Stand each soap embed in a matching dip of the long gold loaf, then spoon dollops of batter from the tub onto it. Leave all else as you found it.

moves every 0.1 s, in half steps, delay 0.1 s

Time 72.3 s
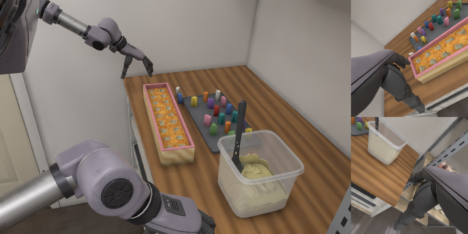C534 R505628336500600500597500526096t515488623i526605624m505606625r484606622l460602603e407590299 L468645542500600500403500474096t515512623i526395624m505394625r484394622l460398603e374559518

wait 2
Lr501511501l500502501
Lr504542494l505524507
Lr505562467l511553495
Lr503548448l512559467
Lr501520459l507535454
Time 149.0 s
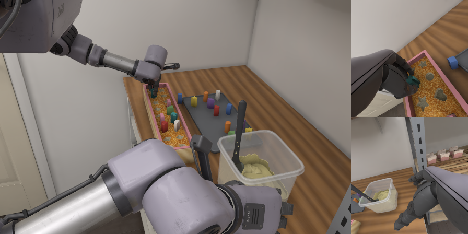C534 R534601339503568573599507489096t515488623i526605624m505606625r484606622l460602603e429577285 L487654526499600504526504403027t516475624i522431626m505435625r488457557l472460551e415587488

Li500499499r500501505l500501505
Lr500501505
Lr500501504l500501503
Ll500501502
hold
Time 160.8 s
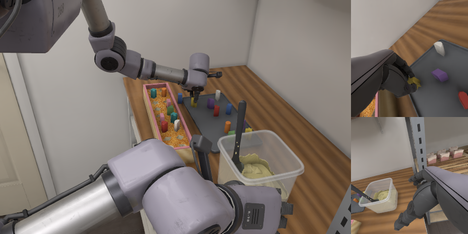C534 R534601339503568573599507489096t515488623i526605624m505606625r484606622l460602603e429577285 L530663526501600500511499401013t515471625i521442625m505445626r489460566l473463559e456596477

L482416509t501485496i499506498m500505496l500500497
L455396518500496502500t501489497r500500497
L420408532500494502500t501489497m500506497r500500497l500500498
L394436541500492502500l500500498
L378468544500490502500r500500497l500500498
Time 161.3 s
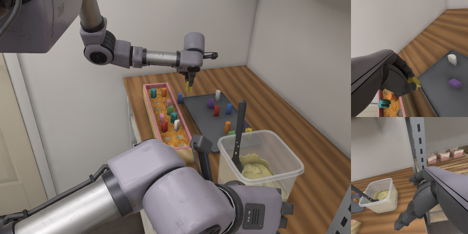C534 R534601339503568573599507489096t515488623i526605624m505606625r484606622l460602603e429577285 L522643530501600500514500401010t515468624i521443625m505444625r489460562l473462556e444592488

L380488542500490502500r500499497l500499498
L404506533
L441514523500496500500r500499497l500499498
L469512512t500490498m500505498l500499498
Lt500492498i500504499m500504498r500499498
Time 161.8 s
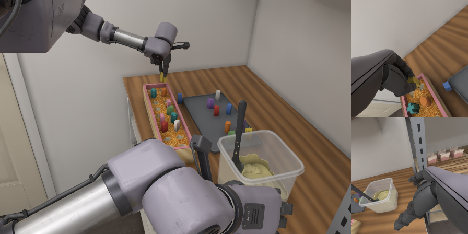C534 R534601339503568573599507489096t515488623i526605624m505606625r484606622l460602603e429577285 L497641539500600500520500402010t515468624i521443625m505444625r488459558l473461553e421575508

Ll500499499
Lr500499500
L500504500
L500514504498504496500
L500526506496508492500
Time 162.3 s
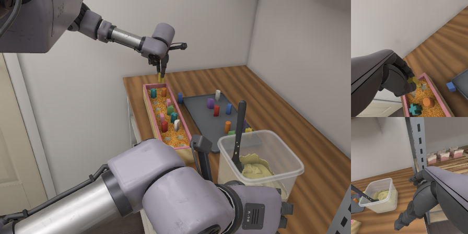C534 R534601339503568573599507489096t515488623i526605624m505606625r484606622l460602603e429577285 L495641540500600500520500402010t514468625i521443625m505444625r488457556l472460551e420574509

L498534506
L500538502
L502534498
L500526498
L500520500
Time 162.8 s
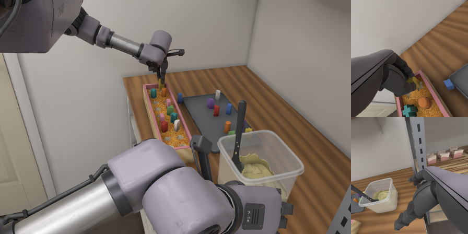C534 R534601339503568573599507489096t515488623i526605624m505606625r484606622l460602603e429577285 L495649540504600499517498401010t514468625i521443625m505444625r488457556l472460551e419577505

L500518500500500498500
L500514502
L498512500
L500508500
hold
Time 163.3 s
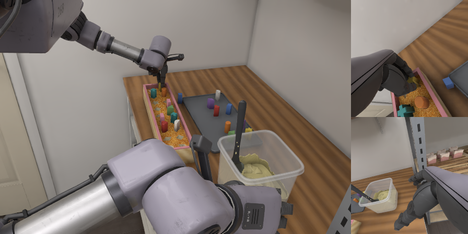C534 R534601339503568573599507489096t515488623i526605624m505606625r484606622l460602603e429577285 L495653540504600499517498401010t514468625i521443625m505444625r488457556l472460551e420580502

hold
Lt501490497i500505498m500505498
Lt501492498i500504499m500504499
Lt500497500i500501500m500501500
L500502500t500501500i500499500m500499500
hold
Lt500501500i500499500m500499500
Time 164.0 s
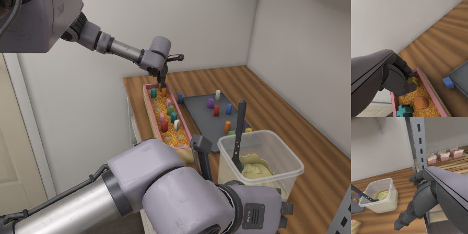C534 R534601339503568573599507489096t515488623i526605624m505606625r484606622l460602603e429577285 L495654540504600499517498401012t514470625i521442625m505443626r488457556l472460551e420580502

Lt500501500i500499500m500499500
Lt500503500i500496500m500496500
Lt500506500i501491500m500490500r500501503l500501502
Lt501508500i501488500m500488500r500502506l500501504
Lt501508500i501490500m500489500r500502507l500501505
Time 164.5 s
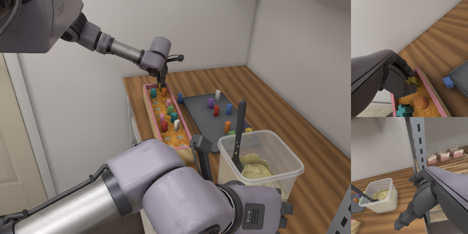C534 R534601339503568573599507489096t515488623i526605624m505606625r484606622l460602603e429577285 L495654540504600499517498401024t514474625i522435625m505436626r488458558l472461552e420580501

Lt500504500r500501505l500501505
Lt500500499i500496500m500495500r500501504l500501504
hold
Lt500499500
hold
Lm500497501
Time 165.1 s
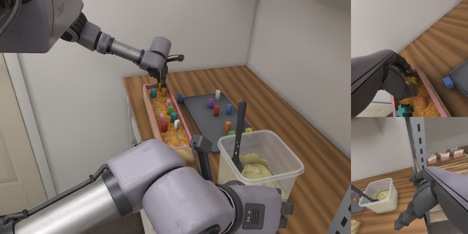C534 R534601339503568573599507489096t515488623i526605624m505606625r484606622l460602603e429577285 L495654540504600499517498401036t515478624i523427625m505428625r489460566l473462559e420580501

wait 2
Lm500496501
L500498500
L502492500
L510474498500502500500i500501500m500497501
L524460493500506502500m500501500
L557466485502512504500m500503500
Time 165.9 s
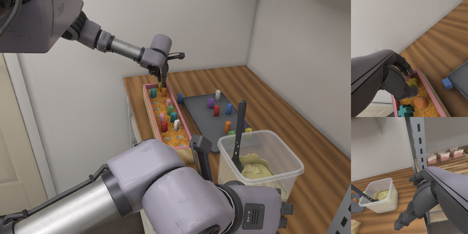C534 R534601339503568573599507489096t515488623i526605624m505606625r484606622l460602603e429577285 L497651540504600499516498401037t515478624i523428625m505425626r489460566l473462559e420579503

L587484478502518506500
L589522476502518504500
L567554483502516504500
L535564488
L514552495
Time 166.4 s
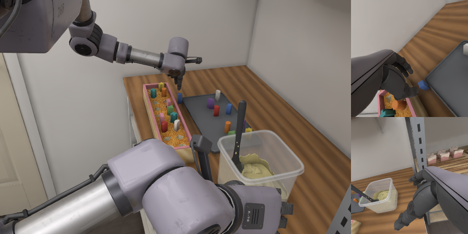C534 R534601339503568573599507489096t515488623i526605624m505606625r484606622l460602603e429578285 L514654536500600500502500400036t515478624i523428625m505428626r489460566l473462559e434589493

L500528500
hold
hold
L500502500
hold
hold
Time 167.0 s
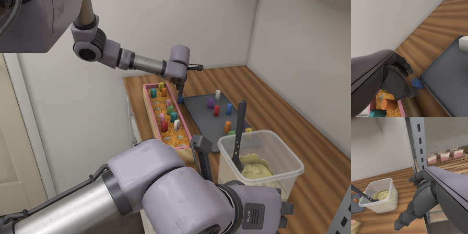C534 R534601339503568573599507489096t515488623i526605624m505606625r484606622l460602603e429577285 L515659535500600500502500400036t515478624i523428625m505428626r489460566l473462559e438592489

L500512500t500498500m500502500
L502524502t500495500i500504501m500506500
L502526500t500495500
L502518500t500495500i500505500m500506500
Lt500495500i499506500m500506500
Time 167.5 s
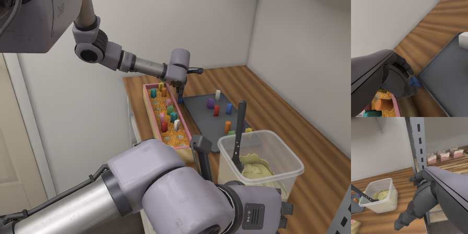C534 R534601339503568573599507489096t515488623i526605624m505606625r484606622l460602603e429577285 L515663535500600500502500400028t515474624i522431626m505432626r489460566l473462559e440593487

Lt500496500i499507500m500506500
L500500500t500496500i499506500m500506500
Lt500495500i499507500m500506500
Lt500500499m500501500
Lt500495498i500503498m500502498
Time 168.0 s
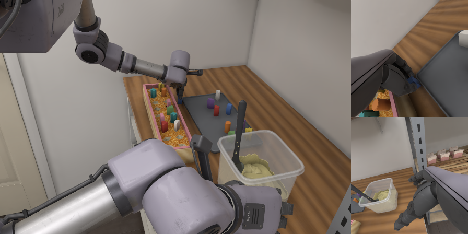C534 R534601339503568573599507489096t515488623i526605624m505606625r484606622l460602603e429577285 L515664536500600500502500400015t515470625i522439626m505440626r489460566l473462559e440593487

Lt501489497i500504498m500504498r500499498l500500498
L500498500t502486496i500504497m500505497r500500497
L500480500i500505498r500500497l500500497
L500460500t501488497i499506498m500506498r500500497
L494430494500504500500i499507498m500506498r500500497l500500498
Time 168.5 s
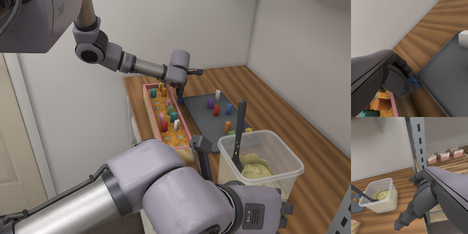C534 R534601339503568573599507489096t515488623i526605624m505606625r484606622l460602603e429577285 L515663535500600500502500400013t515468624i522440625m505441625r489460563l473462557e439593487

L487406481500508500500t501489497r500500497l500500498
L468406456500516502500
L451418430498526502500r500499497l500499498
L436448411498532502500
L433476403500534500500
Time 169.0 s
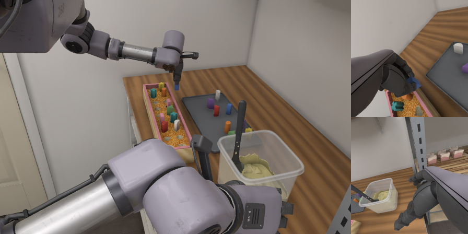C534 R534601339503568573599507489096t515488623i526605624m505606625r484606622l460602603e429577285 L509642527500600500491500400013t515469624i522440625m505441626r489460559l473462554e425587494

L433496403500534500500r500499499l500499498
L437502407498534500500
L451510432498526500500
L468516454500516500500r500499499l500499499
L485512479500508500500
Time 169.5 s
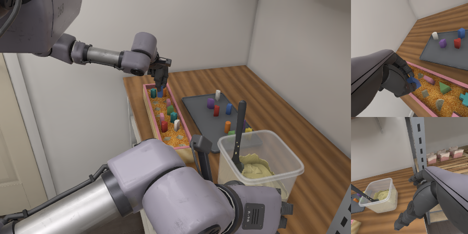C534 R534601339503568573599507489096t515488623i526605624m505606625r484606622l460602603e429577285 L493640505500600500464500407013t515469624i522440625m505441626r488458557l472460551e402584479

hold
hold
hold
L504512502500506502500
L506524504502510504500
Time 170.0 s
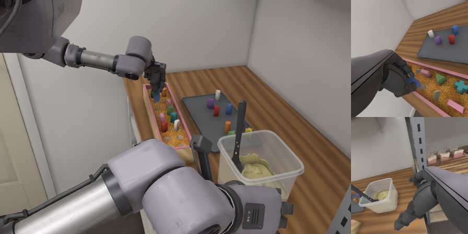C534 R534601339503568573599507489096t515488623i526605624m505606625r484606622l460602603e429577285 L492641502500600500460500408013t515469624i522440625m505441626r488457556l472460550e400584475

L504536504502508504500
L502538500
L500532500
L500526500
L500520500
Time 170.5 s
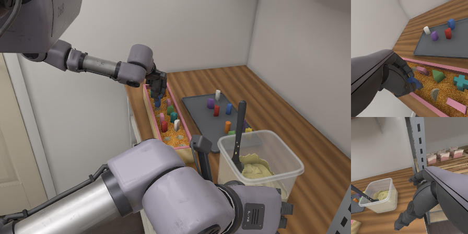C534 R534601339503568573599507489096t515488623i526605624m505606625r484606622l460602603e429577285 L492649503498600501456500410013t515469624i522440625m505441626r488457556l472460550e402586473

L500518500
L500514500
L500512500
hold
hold
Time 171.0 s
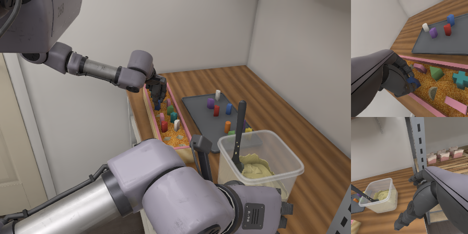C534 R534601339503568573599507489096t515488623i526605624m505606625r484606622l460602603e429577285 L492654503498600501456500410013t515469624i522440625m505441626r488457556l472460550e403587472

L500500500
hold
Lt501491498i500505499m500505498
L500502500t500497499i500502499m500502499
Lt500501500i500499500m500499500
hold
Li500499500m500499500
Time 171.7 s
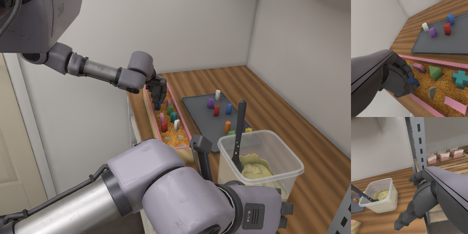C534 R534601339503568573599507489096t515488623i526605624m505606625r484606622l460602603e429577285 L492654502498600501456500410016t515470624i522439625m505440626r488457556l472460550e403587471

Lt500501500i500499500m500499500
Lt500503500i500497500m500497500
Lt500507500i501493500m500492500r500501503l500501502
Lt500508500i501491500m500490500r500502506l501502505
Lt500505500r500503507l501502506
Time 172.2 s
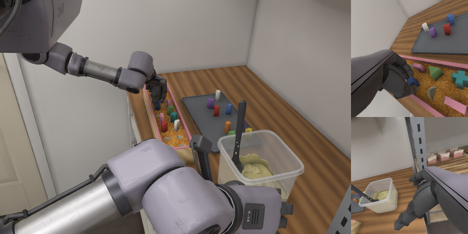C534 R534601339503568573599507489096t515488623i526605624m505606625r484606622l460602603e429577285 L492654502498600501456500410027t515475624i522433625m505434626r488458558l472460552e403587471

Lt500501500r500501505l500502505
Lr500500504l500501504
hold
Lr500500502
hold
hold
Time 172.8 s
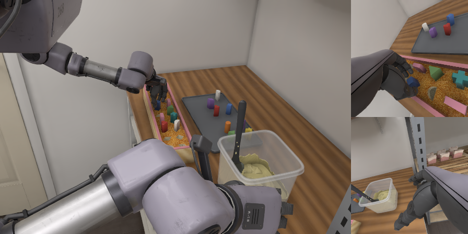C534 R534601339503568573599507489096t515488623i526605624m505606625r484606622l460602603e429577285 L492654502498600501456500410035t515478624i523428625m505428626r489460566l473463559e403587471

hold
L500496500
L502490500500502500500
L508476502500504500500
L520462507500506500500
L551464519500516500500
L583474528500526498500
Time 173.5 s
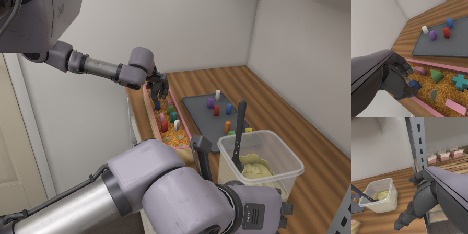C534 R534601339503568573599507489096t515488623i526605624m505606625r484606622l460602603e429577285 L494650503498600501454500411035t515478624i523428625m505428626r489460566l473463559e403586474

L606486537498534498500
L614496540498536500500
L622498542500538498500
L622500542500538498500
L620502542498538498500
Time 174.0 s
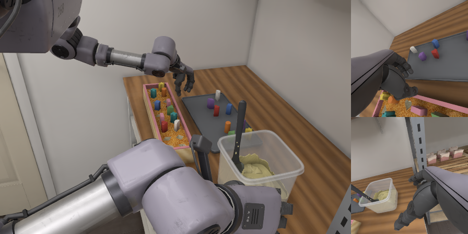C534 R534601339503568573599507489096t515488623i526605624m505606625r484606622l460602603e429577285 L520646512499600501431500428035t515478624i523428625m505428626r489460566l473463559e422590487

L616506542498538498500
L594526533500530498500
L567550523500522498500
L536558510500512498500
L512548503
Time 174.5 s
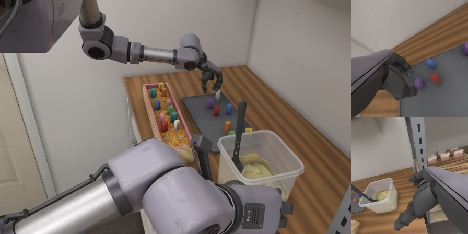C534 R534601339503568573599507489096t515488623i526605624m505606625r484606622l460602603e429578285 L545650521500600500414500449035t515478624i523428625m505428626r489460566l473463559e446591490

L500530498
L498512498500500500500
hold
hold
L498516502t500498500i500502500m500503500
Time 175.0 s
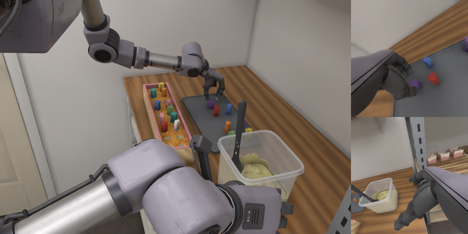C534 R534601339503568573599507489096t515488623i526605624m505606625r484606622l460602603e429577285 L548658522500600500412500452035t515478624i523428625m505428626r489460566l473463559e449592488

L498528504t500495500i500505500m500506500
L498530504t500495500i500505500m500506500
L498520502t500495500i499505500m500506500
L500510500t500496500i499505500m500506500
Lt500496500i499505500m500506500
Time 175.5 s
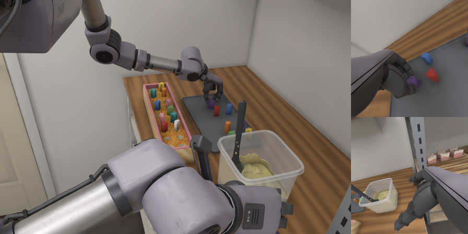C534 R534601339503568573599507489096t515488623i526605624m505606625r484606622l460602603e429577285 L547663522500600500412500452023t515472624i522434625m505435626r489460566l473463559e451593486

Lt500496500i499506500m500506500
Lt500495500i499506500m500506500
Lt500500499i499506500m500501499
Lt501495498i500502499m500503498
Lt501490497i500503498m500504497r500500498l500499498
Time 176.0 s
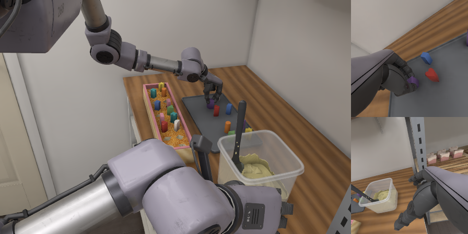C534 R534601339503568573599507489096t515488623i526605624m505606625r484606622l460602603e429577285 L547663522500600500412500452014t515470625i521441626m505442626r489460566l473463559e451593486

L500498500t502486497i500504498m500506498r500500497l500500497
L500478500t501487497r500500497
L498454498500502500500i500506498r500500497l500500498
L493420490500512500500t501489497m500506497r500500497l500500498
L481402475500524502500r500500497l500500498
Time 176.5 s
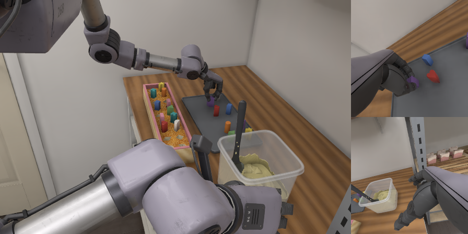C534 R534601339503568573599507489096t515488623i526605624m505606625r484606622l460602603e429577285 L547659522500600500412500452012t515468624i522440626m505442626r489460562l473462556e449592488

L464406452500542502500
L449428429500560502500r500499497l500499498
L440462415498570500500
L438486411498574500500
L438500411498576500500r500499498l500499498
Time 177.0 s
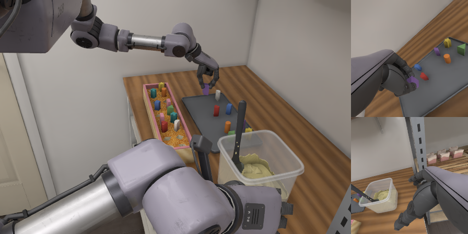C534 R534601339503568573599507489096t515488623i526605624m505606625r484606622l460602603e429577285 L538639509500600501400500490012t515468624i522441625m505442626r488459558l473462553e432584501

L438502411498576502500
L440500415496574502500
L438500413496576502500
L438500413498576500500
L440500413498574500500
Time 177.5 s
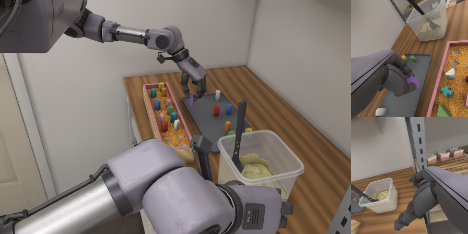C534 R534601339503568573599507489096t515488623i526605624m505606625r484606622l460602603e429577285 L522639486500600501415499553012t515468624i522441625m505442626r488458556l472461551e423578505

L438502411498576502500
L438502411498576502500
L440500411498574502500
L444500419498568502500
L459508438498554502500
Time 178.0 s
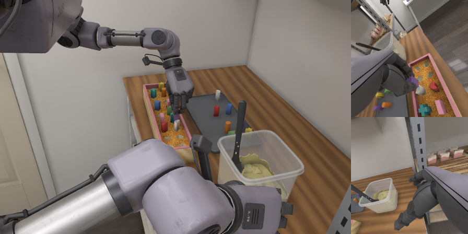C534 R534601339503568573599507489096t515488623i526605624m505606625r484606622l460602603e429578285 L506639464500600501465499594012t515468624i522441625m505442626r488458556l472461551e420585494

L474516459498536502500
L487514479498518502500
hold
L500500500500502500500
hold
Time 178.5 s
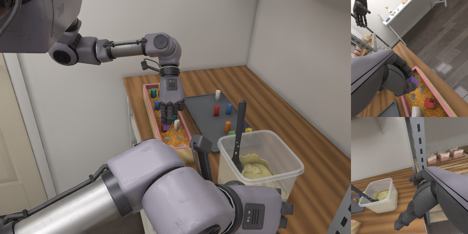C534 R534601339503568573599507489096t515488623i526605624m505606625r484606622l460602603e429577285 L500641455500600500493500600012t515468624i522441625m505442626r488458556l472461551e421592481

hold
L500512500502502500500
L500526502504504500500
L500536500
L500536500
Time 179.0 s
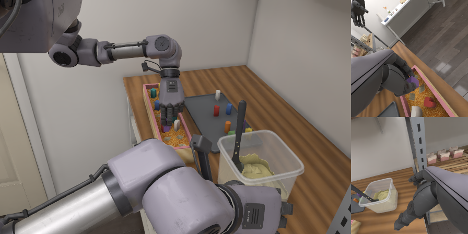C534 R534601339503568573599507489096t515488623i526605624m505606625r484606622l460602603e429577285 L500644455500600501495499600012t515468624i522441625m505442626r488458556l472461551e422593478

L500532502
L500528500
L500520500
L500518500
L500514500
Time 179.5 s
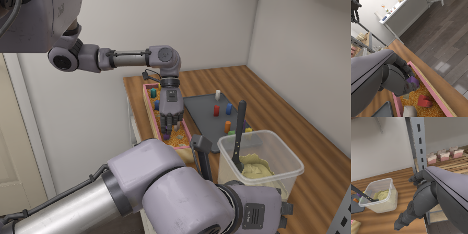C534 R534601339503568573599507489096t515488623i526605624m505606625r484606622l460602603e429577285 L500652455500600502495498600012t515468624i522441625m505442626r488458556l472461551e423594474

L500512500
L500506500
hold
hold
Lt500491497i500504498m500504498r500499500l500499500
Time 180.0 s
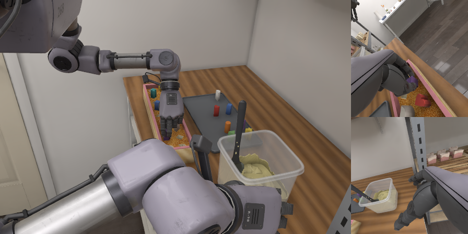C534 R534601339503568573599507489096t515488623i526605624m505606625r484606622l460602603e429577285 L500654455500600502495498600012t515468624i522441625m505442626r488458556l472461551e423595473

L500502500t500497499i500501499m500501499
Lt500501500i500499500m500499500r500501500l500501500
Lr500501500l500501500
Lt500501500i500499500
Li500499500m500499500
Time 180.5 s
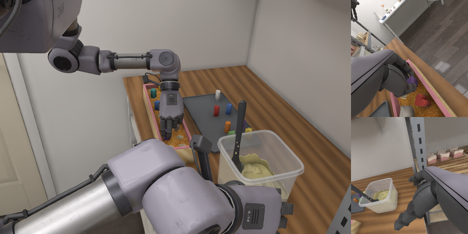C534 R534601339503568573599507489096t515488623i526605624m505606625r484606622l460602603e429577285 L500654455500600502495498600015t515470624i522439625m505440626r488458556l472461551e423595473

Lt500503500i500497500m500497500
Lt500506500i501493500m500492500r500501503l500501502
Lt500507500i501492500m500491500r500501505l500501505
Lt500504500r500501507
Lr500501506l500501505
